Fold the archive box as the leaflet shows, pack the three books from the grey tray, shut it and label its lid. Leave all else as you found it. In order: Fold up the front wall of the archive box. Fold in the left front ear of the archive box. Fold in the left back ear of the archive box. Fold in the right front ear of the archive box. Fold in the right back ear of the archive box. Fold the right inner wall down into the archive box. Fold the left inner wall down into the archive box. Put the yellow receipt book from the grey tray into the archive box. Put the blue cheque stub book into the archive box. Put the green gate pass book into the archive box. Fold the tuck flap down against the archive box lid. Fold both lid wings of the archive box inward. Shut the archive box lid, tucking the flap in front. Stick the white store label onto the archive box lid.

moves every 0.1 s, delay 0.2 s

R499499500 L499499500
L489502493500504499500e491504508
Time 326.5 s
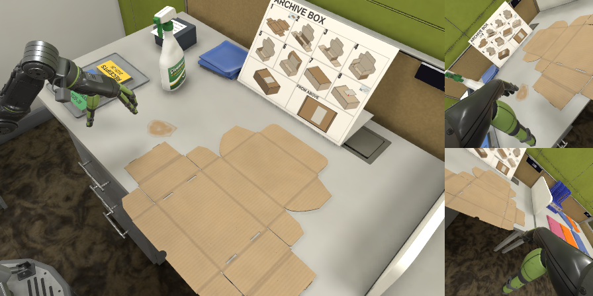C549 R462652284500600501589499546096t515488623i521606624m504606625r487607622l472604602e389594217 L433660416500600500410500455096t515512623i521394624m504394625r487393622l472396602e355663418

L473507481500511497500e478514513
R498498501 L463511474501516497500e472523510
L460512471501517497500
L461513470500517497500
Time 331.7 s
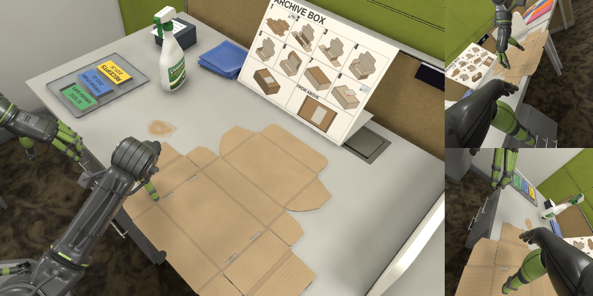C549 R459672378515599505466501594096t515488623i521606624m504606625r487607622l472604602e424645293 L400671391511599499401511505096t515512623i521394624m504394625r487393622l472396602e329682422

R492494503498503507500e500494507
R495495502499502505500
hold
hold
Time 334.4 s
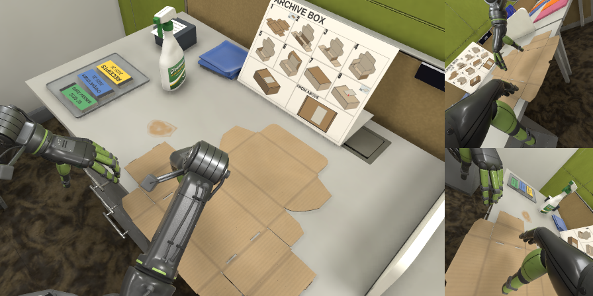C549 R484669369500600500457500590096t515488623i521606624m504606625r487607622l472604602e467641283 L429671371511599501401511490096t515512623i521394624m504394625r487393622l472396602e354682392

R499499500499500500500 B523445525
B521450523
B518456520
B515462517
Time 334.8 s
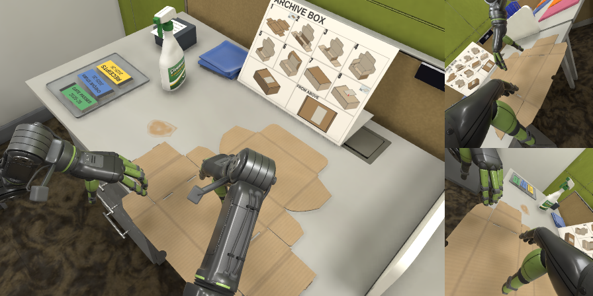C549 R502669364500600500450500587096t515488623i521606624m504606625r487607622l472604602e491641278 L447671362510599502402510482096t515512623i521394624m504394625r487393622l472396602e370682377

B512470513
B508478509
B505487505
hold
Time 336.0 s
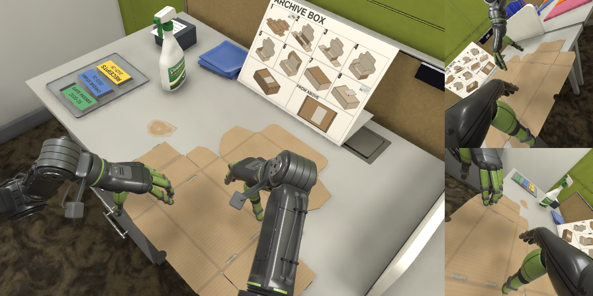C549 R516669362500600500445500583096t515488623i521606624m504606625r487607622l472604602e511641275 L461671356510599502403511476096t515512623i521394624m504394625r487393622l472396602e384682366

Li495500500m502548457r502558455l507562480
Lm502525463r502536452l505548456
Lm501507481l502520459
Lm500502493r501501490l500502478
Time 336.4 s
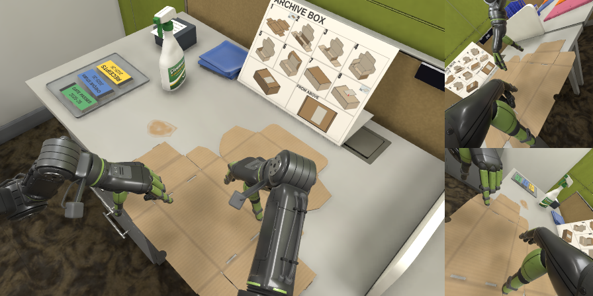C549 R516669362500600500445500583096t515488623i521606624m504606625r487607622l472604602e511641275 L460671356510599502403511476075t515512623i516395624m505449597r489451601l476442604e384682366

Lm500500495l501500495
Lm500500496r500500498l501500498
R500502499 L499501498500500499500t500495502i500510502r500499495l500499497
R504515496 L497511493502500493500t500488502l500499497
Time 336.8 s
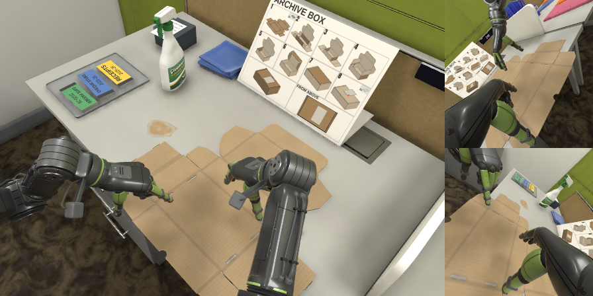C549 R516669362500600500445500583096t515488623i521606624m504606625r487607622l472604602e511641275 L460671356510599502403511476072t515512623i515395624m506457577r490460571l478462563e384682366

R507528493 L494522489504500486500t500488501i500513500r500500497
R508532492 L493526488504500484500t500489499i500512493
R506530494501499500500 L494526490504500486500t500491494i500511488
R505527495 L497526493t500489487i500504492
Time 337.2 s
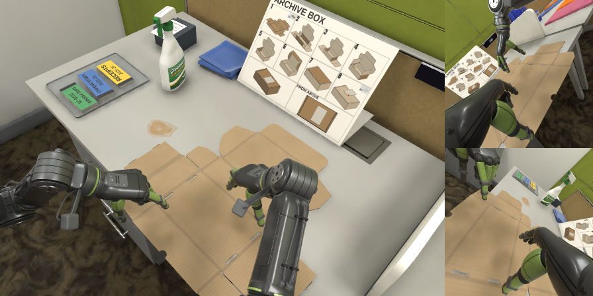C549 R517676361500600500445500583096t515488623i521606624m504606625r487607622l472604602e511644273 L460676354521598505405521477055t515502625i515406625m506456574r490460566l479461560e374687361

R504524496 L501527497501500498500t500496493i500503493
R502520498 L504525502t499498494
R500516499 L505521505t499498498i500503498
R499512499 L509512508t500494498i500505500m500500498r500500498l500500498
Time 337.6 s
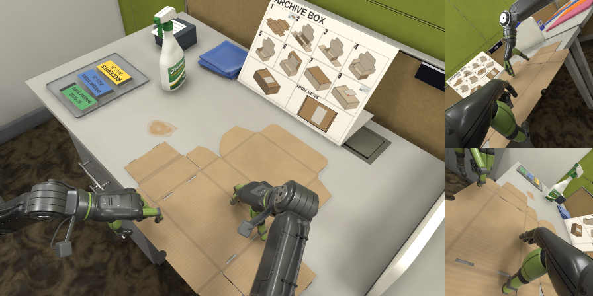C549 R520688359500600500444500583096t515488623i521606624m504606625r487607622l472604602e510650271 L459688351533594509409534478037t516489615i515417614m506456574r490460566l479461559e358692352

L512503511t500499497i500499500m501500500r500499500l501500500
L510494509i500498500m500500501r500500501l500500501
L506487506m500500501r500500501
R500510498496500499500m499502502 L504483504
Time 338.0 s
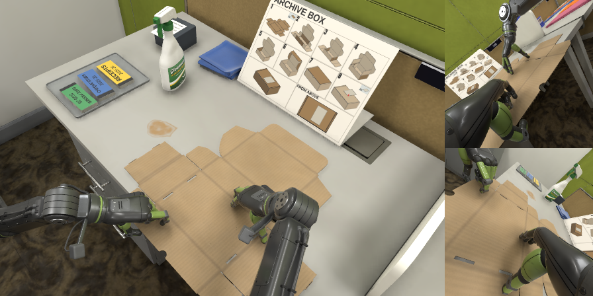C549 R520690359499600503444497583096t515487623i521606624m504606624r487607622l472604602e509652271 L463694354533594509409534478032t515486612i515422612m506456573r490460565l479461558e358692352

L505481505499500502500
L509480508498500504500
L512480511498500506500
Rt501502501 L515482514498500508500
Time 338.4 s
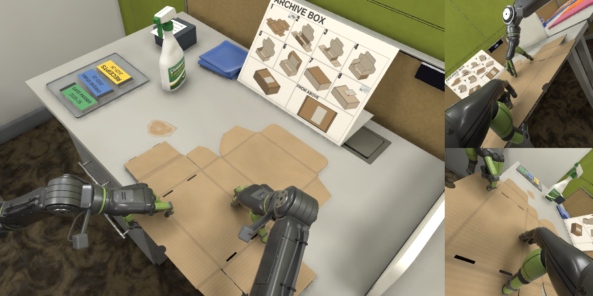C549 R520690359500600503444498583096t515487623i521606624m504605625r487607622l472604602e509651271 L465688356532594508408533477036t515488611i515419612m506456574r490460566l478461560e363691355

Rm500503500 L518484516498500509500
Rm502503500 L521488517498500508500t499497499
Rt501503501 L522493517499500507500t499496499
L521499517499500505500
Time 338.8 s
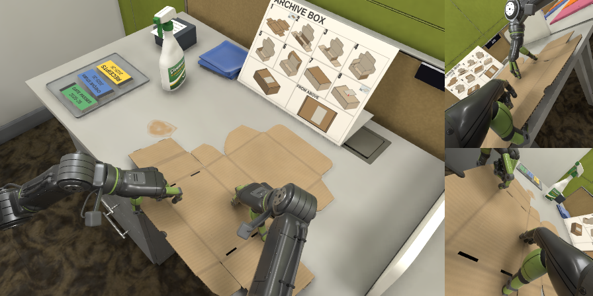C549 R520689360501600502445499583096t514486622i520606624m501607626r487607622l472604602e509650272 L470680362522597505405522476038t516490611i515419612m506456574r490460566l478461560e377685363

R498514495t501503501i502498501m504498501 L520503516499500503500t498495499
Rt500503501m505496502 L517507515500500500500t498495499
Rm505495502 L514509513501500497500
Rm506494502 L510510510501500496500t497496499
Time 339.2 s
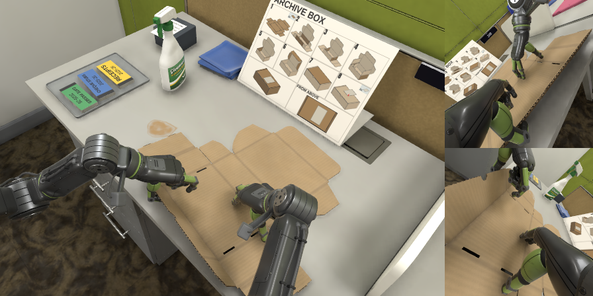C549 R520690360501600502445498584096t516488623i521607624m500611624r487607622l472604602e509651272 L478680369514599503404514476037t516489611i515419612m506456574r490460566l478461560e387681366

Rm506492502 L507510507501500497500t497496499
Rt499501500m507491502 L504509504
Ri500501500m507490502 L501504501
Rt499501500m507489502 L495493496
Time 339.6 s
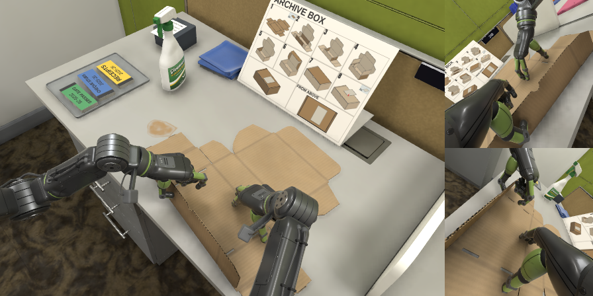C549 R520690359500600503445497584096t516489623i521605624m501612624r487607622l472604602e509651271 L482683373518598504405519476035t516487610i515419612m506456574r490460566l478461560e387681366

Rt499501500 L489482490t497497500
Rm505488503 L484476485
L480476482
Rm504488503 L476481482t500498500
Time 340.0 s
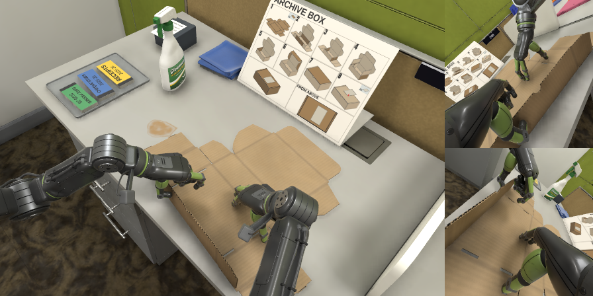C549 R520690360500600503445497584096t516487623i521605625m504610624r487607622l472604602e509651271 L480680371518598505405519476034t514487611i515419612m506456574r490460566l478461560e386681366

Rm504487503 L471487483500500501500t501500500i500501500
L465493486498496504500t502502500i500500499
Rt498503501m503486503 L461496490496491508500i500501500
Rt498504501 L457500495496489511500t501498500i500503500m500500499r500500499l501500499e484490514
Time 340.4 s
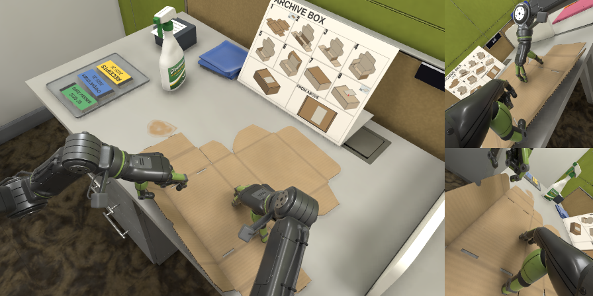C549 R520690360499600503445497584096t516487623i521605625m505609624r487607622l472604602e509652271 L470672364519598505405519476032t513485610i515419612m506456574r490460566l478461560e383681367

Rm503485503 L454502499496488512500t501500499i500501499m500500499r500499500l501500500e473479526
Rt498505501 L451503501495487512500t500498500i500502499r500500499l500500499e467473529
Rm503485503 L454504502495488511500t501496500i501504499m500500497r500500497l500500498e467472524
Rt499505501m503485503 L472503501497492508500t501493499i501507498r500500497l501500497e479481515
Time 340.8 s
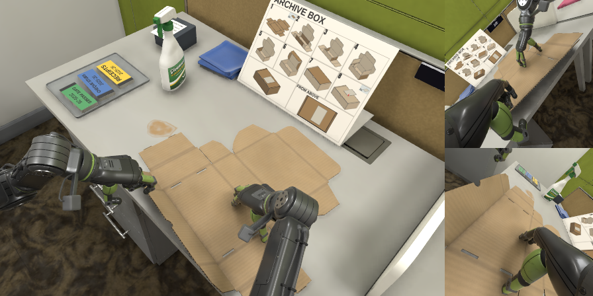C549 R520690360499600504445497584096t515487623i521605625m505609625r487607622l472604602e509651271 L451672361505600501408505461031t515485610i515421612m506456574r490460566l479461559e375677373

Li501505499m500500497r500500497
Rt500503500m502485502 L499500499t500497499i500502499m500500497r500500497l501499497
Lt500506499i499493500m500500504r500500502l500500503
Lr500499503l500500503
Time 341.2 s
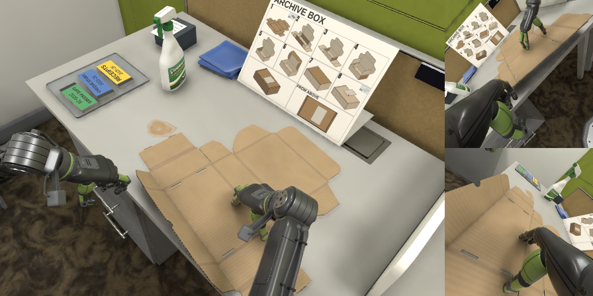C549 R520690360499600504445497583096t514490623i521605625m505608625r487607622l472604602e509651271 L438673362495600497414494450023t516479609i516427610m506456571r490460563l479461557e366669380

Rt501503501m502485502 Lm500500504r500499503
Rt501503501m502485502 Lr500500502l500500501
Ll500500501
hold
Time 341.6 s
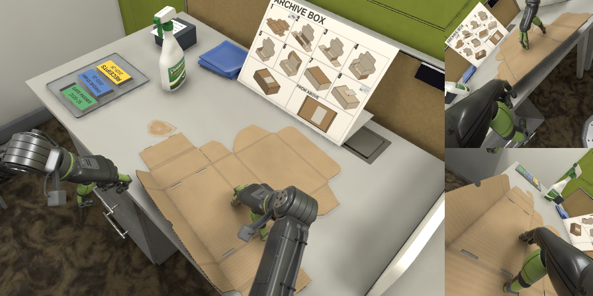C549 R520690360499600504445497583096t514490623i521605625m505607625r487607622l472604602e509651271 L438673362494600497414493450031t516485608i515421610m506456574r490459565l479461559e366669380

Rt502503501
Rm501485502
hold
Rt502502500
hold
hold
Rt502502501
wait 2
Rt503502500
hold
Rt503503501m501486503
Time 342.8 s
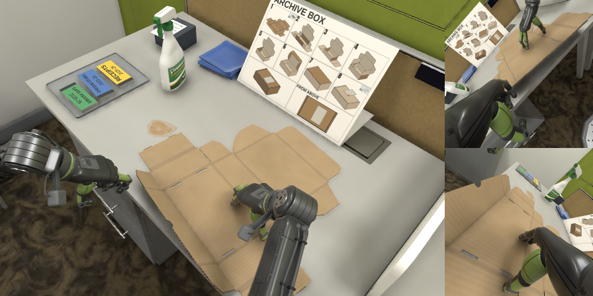C549 R520690360499600504444497583096t515490623i521605625m504606625r487607622l472604602e509651272 L438673362494600497414493450032t516485608i515420610m506456574r490460566l479461560e366669380

hold
hold
hold
hold
Rt502502500
Rm501487502
hold
Rt501502501
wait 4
Rt501501500
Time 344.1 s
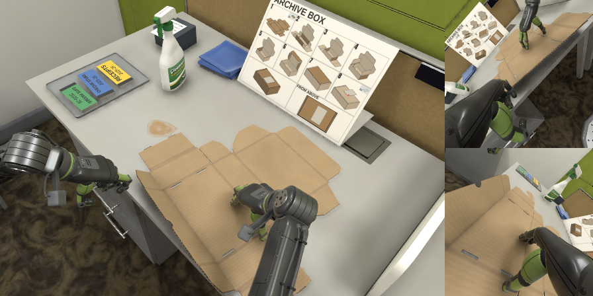C549 R520690360499600504444497583096t516491623i521605625m504606626r487607622l472604602e509651271 L438673362494600497414493450032t516485608i515420610m506456574r490460566l479461560e366669380

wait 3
Rm501488501
hold
hold
Rm502488502
Rt500501500
hold
hold
Rt500502501
Rt500501500
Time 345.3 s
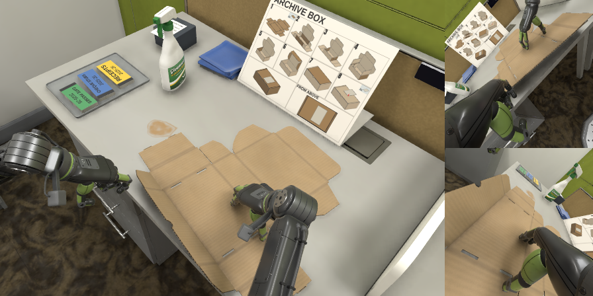C549 R520690360499600503444497583096t516491623i521605625m504606625r487607622l472604602e509651272 L438673362494600497414493450032t516485608i515420610m506456574r490460566l479461560e366669380

hold
Rm502488503
hold
hold
hold
hold
hold
Rm501488502
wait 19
Rm502489502
hold
hold
hold
Rt499502500
hold
hold
hold
hold
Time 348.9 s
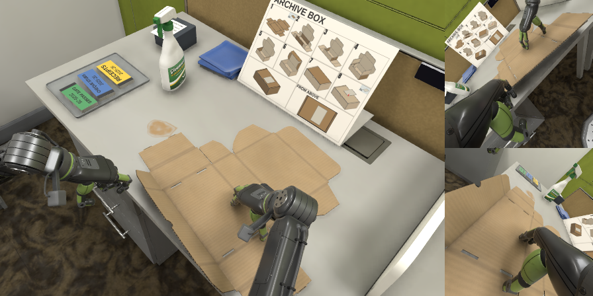C549 R520690360499600503444497583096t515491622i521605625m504607625r487607622l472604602e509651271 L438673362494600497414493450032t516485608i515420610m506456574r490460566l479461560e366669380

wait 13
Rm501488503
hold
Rm501488502
hold
R500513496494499498500
R500513496493499497500 L506499497501502499500t499503503i500498503e503498502
R501514496493497497500t500499501 L520498492502505495500e509492505
R503514496494495498500t500497501 L533497488503508492500t499504506i500496506e515491506
R503514496494495499500t500496500 L537497486503509492500e520497501
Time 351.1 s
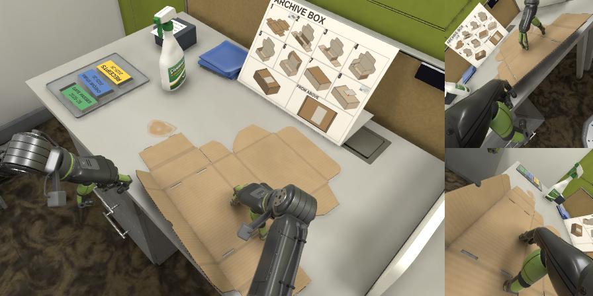C549 R520690360500600502444498583096t515492623i521605625m504606625r487607622l472604602e509651272 L438673361495600497413494451033t516486609i515420610m506456574r490460566l479461560e366669380

R503514496494495498500 L536497486503509492500t500504506i500496506
R503514496494495498500 L535497486503509491500t500504505
R503514495494495498500m501490503 L535497486503509491500t501504506i500496507
R503513496494495497500 L535497486503509491500t501502505
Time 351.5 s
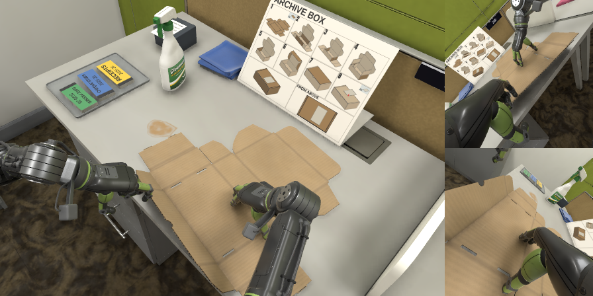C549 R521690361500600503438498579096t515488623i521605625m504605625r487607622l472604602e508649275 L454672356506600502408506462040t515491616i515415617m506456574r490460566l479461560e375667381

R502513496494496497500 L530498488503508492500
Rm501490503 L516499494t500500502
Lt499501501
Rm501490504
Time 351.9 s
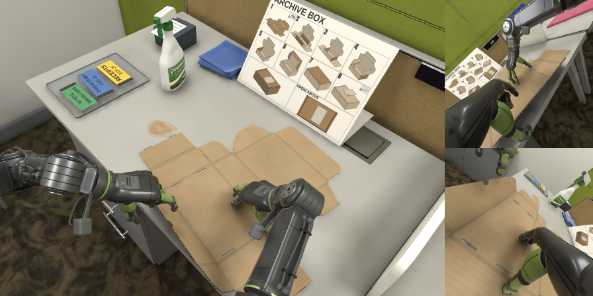C549 R521690361500600503433498574096t515488623i521605625m504606625r487607622l472604602e507647278 L469671350519598505405519475046t516494623i515410624m506456574r490460566l479461560e383669378

hold
Lt500501500
hold
hold
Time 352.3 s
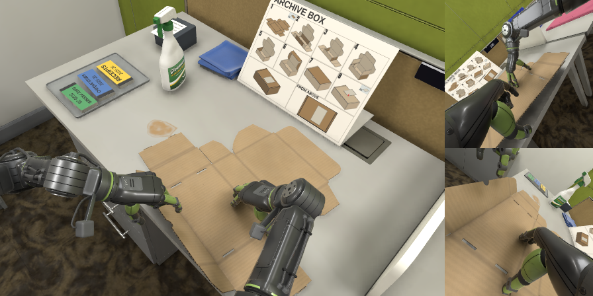C549 R521690361500600503433498574096t515488623i521605625m504606626r487607622l472604602e507647278 L470671350520598505405521476047t515495624i515411624m506456574r490460566l479461560e383670377

hold
hold
hold
Rm501490502
hold
hold
hold
hold
Rm502491502
hold
Rm502491503
hold
Rm501491503
hold
hold
hold
Rm501491503
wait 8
R500514495 L498503509500508500500
R501514495494499498500 L496507518500514500500
L498512521500510500500
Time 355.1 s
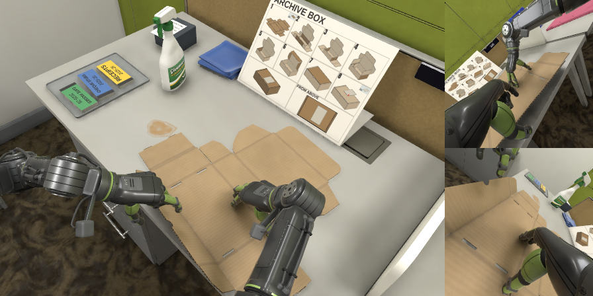C549 R522690361500600503433498574096t515488623i521605625m504606625r487607622l472604602e507647278 L470671350520598505405521476048t515496624i515411624m506456574r490460566l479461560e383670377

R500514496495500498500 L504516519500504500500
L511521515
Rm501491503 L516521513500501500500
R500514495 L521504515
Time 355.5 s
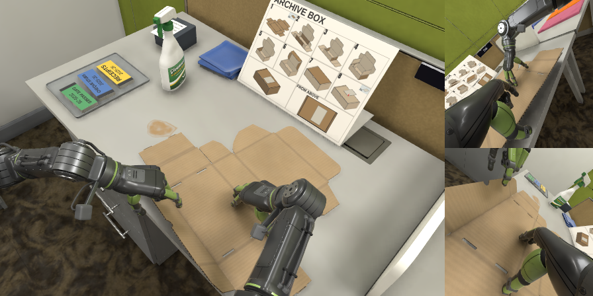C549 R522690361499600504433497574096t515487623i521605625m504606625r487607622l472604602e507647278 L469676358520598502403521490048t515496624i515411624m506456574r490460566l479461560e373668380

Rt501501500 L524486517
L524484516500500502500t497499500
L522493515500499505500
L520500514500499505500
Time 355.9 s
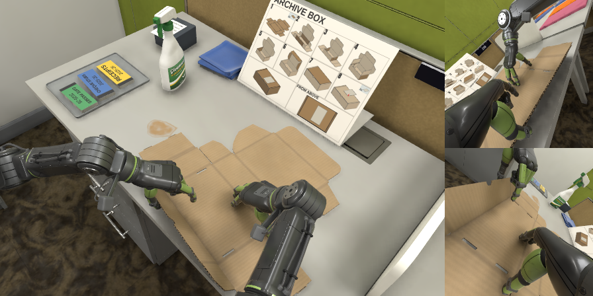C549 R522690361499600504433497574096t515487623i521605625m504607625r487607622l472604602e507647278 L478678364520598502403520491048t515497624i515411624m506456574r490460566l479461560e378668380

L519504513t497497500
Rt501501500 L516507512500500499500t497496500
L513509510500500497500
Rt501502500 L510511508501500496500t497496499
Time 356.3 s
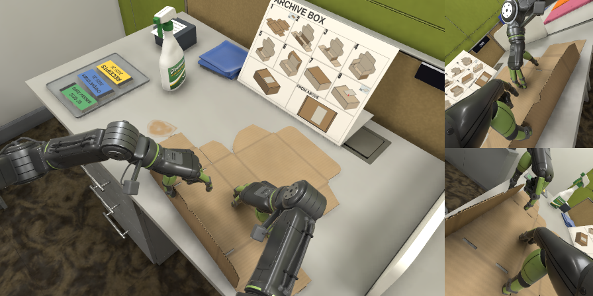C549 R522690361499600504433497574096t515488622i521605625m504607625r487607622l472604602e507647278 L487677370514599502402514490049t514498624i515411624m506456574r490460566l479461560e388664380

Rm501490503 L507512506t497496499
Rt501503501 L504509503500500498500
Rt501503501m501489503 L500504500
L494494496
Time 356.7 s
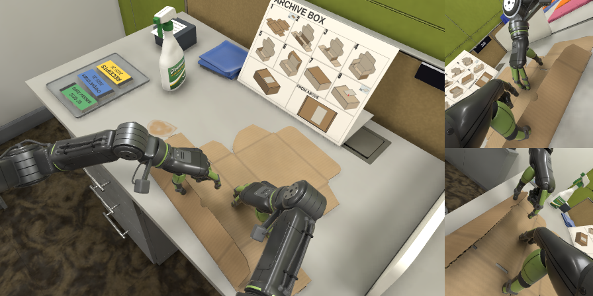C549 R522690361499600504433496574096t515489622i521605625m504607625r487607622l472604602e507647278 L491680374518598502402518490047t513495623i515411624m506456574r490460566l479461560e389665379

L487482491
L481476487
L477478484t498499500
Rt500504501 L473484485
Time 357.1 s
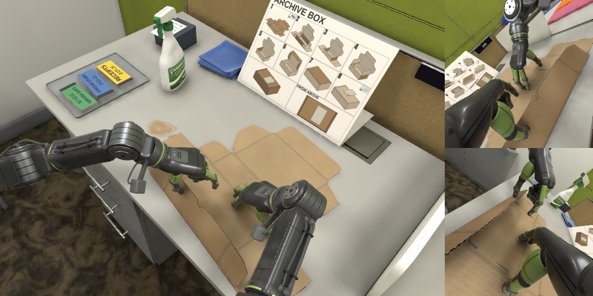C549 R522690361499600504433497574096t516489623i521605625m504607625r487607622l472604602e507647278 L489677372518598502402519489046t512494623i515411624m506456574r490460566l479461560e387665380

L468490487t503501501i500502496
Rt500503501 L462497492499497503500t504497501i500505500
Rm501488502 L459504497498493507500t504490500i500511500m500500497r500500497l500500498
L456510502498491509500t502499495i500502494m499500500r499500500l500501500
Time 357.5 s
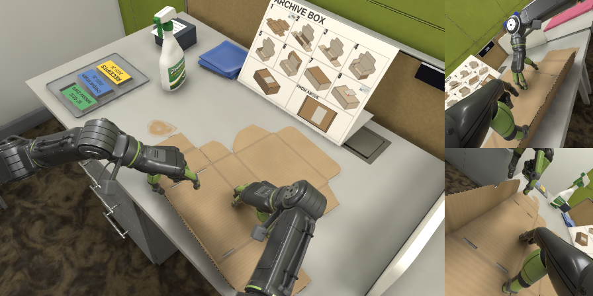C549 R522690361499600504433497574096t516489623i521605625m504607625r487607622l472604602e507647278 L477670366519598503402519490045t511494623i515412623m506456574r490460566l479461560e380664382

Rt500503500 L453514505498491509500t501501492i500500492m500500501r500500501l500500501
L452515507497491509500t500503493i500498492l500500501
L452515508497491509500t500497491i500502492
Rt500503501 L453515509498491509500t500495493i500503495
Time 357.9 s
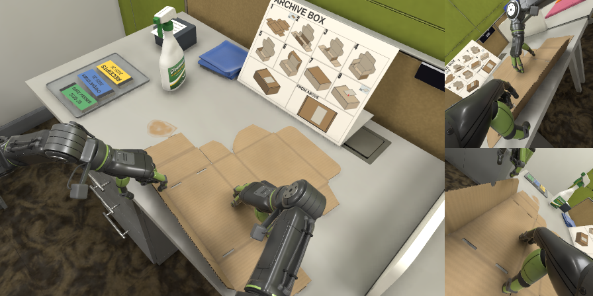C549 R522690361499600504433497574096t516489623i521605625m504606625r487607622l472604602e507647278 L457673366508600502403508477038t515490619i515418617m506457574r490460566l479461559e366663383

Rt500503501 L457514508498492509500t500493498i500506499m500500499r500500499l500500499
L474509504499495506500t500498497i500501498m499500500r499500500l501500500
Rm502489503 Lt500497500i501503499m500500499r500500499l501500499
L501500500t500494499i501506498m500500497r500500497l501500498
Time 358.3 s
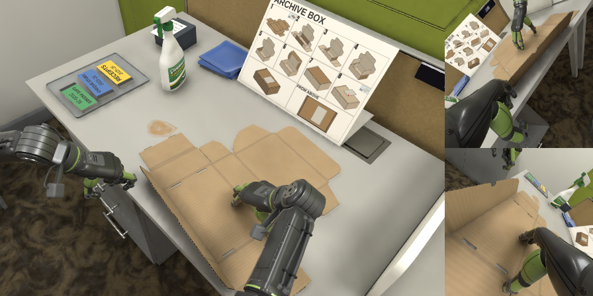C549 R521690361500600504433497574096t515490623i521605625m504606625r487607622l472604602e507647278 L436680370496600498407495464032t515485611i515421611m506456574r490460566l478461560e347659382

Lt500502500i500498500m501500500r500500501l500500501
Lt500503498l500500501
Li499495500m500500502r500500502
hold
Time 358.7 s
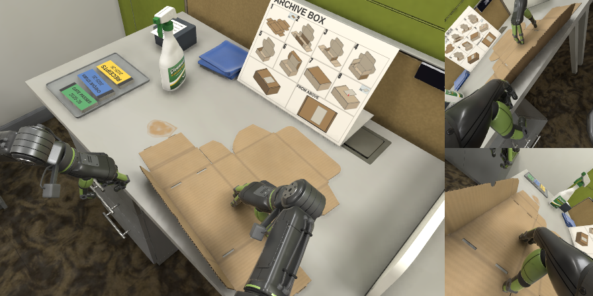C549 R522690361500600503433497574096t515491623i521605625m504606625r487607622l472604602e507647278 L434681370494600498407494463025t515481610i516426609m506456572r490460564l479461558e345658382

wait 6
Rm502489504
hold
hold
hold
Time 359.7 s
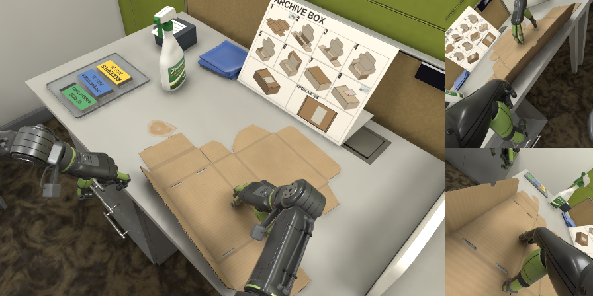C549 R522690361500600504433497574096t516491623i521605625m504606626r487607622l472604602e507647278 L434681370494600498407494463032t515485608i515421609m506456574r490460566l479461560e345658382

Rm501489502
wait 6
Rm502490502
hold
hold
hold
hold
